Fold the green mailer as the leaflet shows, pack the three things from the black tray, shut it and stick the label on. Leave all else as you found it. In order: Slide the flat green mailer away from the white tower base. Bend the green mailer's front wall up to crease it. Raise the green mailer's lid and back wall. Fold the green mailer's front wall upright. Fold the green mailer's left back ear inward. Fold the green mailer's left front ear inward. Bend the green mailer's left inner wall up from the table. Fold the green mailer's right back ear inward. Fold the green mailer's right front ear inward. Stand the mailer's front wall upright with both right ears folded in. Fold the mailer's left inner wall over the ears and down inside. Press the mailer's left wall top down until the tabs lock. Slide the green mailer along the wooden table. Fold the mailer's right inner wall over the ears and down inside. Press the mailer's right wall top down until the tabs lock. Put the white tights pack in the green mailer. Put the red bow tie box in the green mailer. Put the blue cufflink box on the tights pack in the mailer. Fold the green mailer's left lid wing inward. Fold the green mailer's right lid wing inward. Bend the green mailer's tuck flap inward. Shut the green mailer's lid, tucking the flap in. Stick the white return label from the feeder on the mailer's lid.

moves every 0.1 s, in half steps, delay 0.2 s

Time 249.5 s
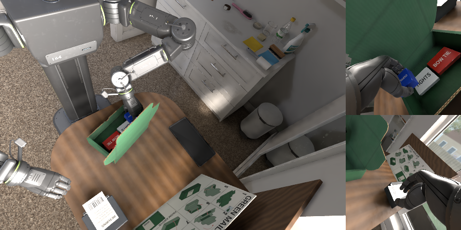C559 R447673277525597494594474478024t513521604i517557605m504557605r490558602l477560592e345629309 L493698350499600502427498569037t513488604i518438605m503438605r489438602l476439592e533619402

L495562495t500487499m501504499l499501500e462504449
L500548500e481514472
L500530502
hold
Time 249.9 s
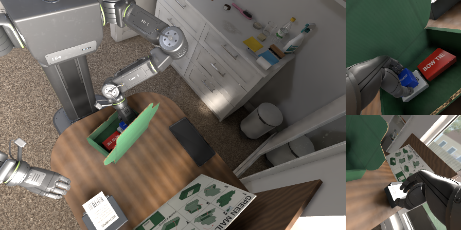C559 R448673277525597494594474478024t513521604i517557605m504557605r490558602l477560592e345629309 L490708347500600500425500566037t513488605i518438605m504438605r489438602l476439592e526619391

L499504504
hold
hold
Lr501502500l501502500
hold
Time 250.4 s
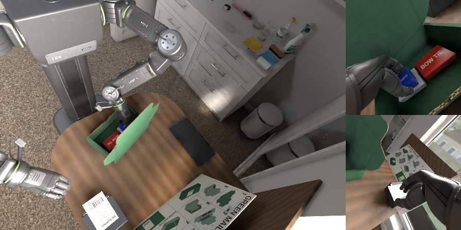C559 R448673277525597494594474478024t513521604i517557605m504557605r490558602l477560592e345629309 L490710347500600500425500566037t513488605i518438605m504438605r490438602l476439592e526621391

L501500504
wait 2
L501500504t500493499i500503499m500502499r500501500l500501500
Lt499500500i499500500m500500501r499500500l499500500
Lt500501500i500499500m500499500r500499500l500499500
Lt500501500i500498500m500498500r500498500l500498500
Lt500501500i500497500m500497500r501497500l500497500
Lt500502500i500497500m500497500r500496500l500496500
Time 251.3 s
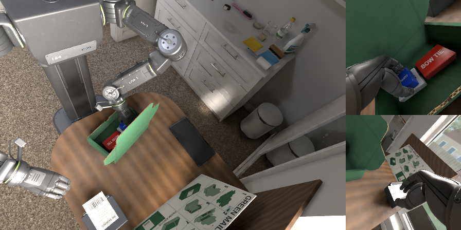C559 R448673277525597494594474478024t513521604i517557605m504557605r490558602l477560592e345629309 L490710348500600500425500566040t513490605i517437605m504437605r490438602l476439592e526621391

Lt500506499i500492500m500492500r500490500l500488500
Lt500504499l501489500
Lt499502500m500494500l501493500
Ll501498500
